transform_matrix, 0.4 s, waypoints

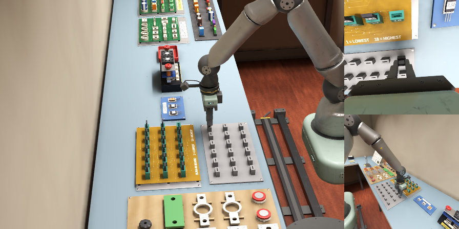R 473 -87 852, 0 0 -100, 0 -100 0, 19. Base. Camera 632 1659 1984, -1 -85 -53, -100 4 -4
matrix: 1.000 0.004 -0.001 0.473 0.004 -1.000 0.001 -0.087 -0.001 -0.001 -1.000 0.852; gripper: 0.019
base: 0.000 0.000 0.000

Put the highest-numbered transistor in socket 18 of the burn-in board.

matrix: 1.000 0.007 -0.002 0.478 0.007 -1.000 -0.002 -0.086 -0.002 0.002 -1.000 0.894; gripper: 0.000
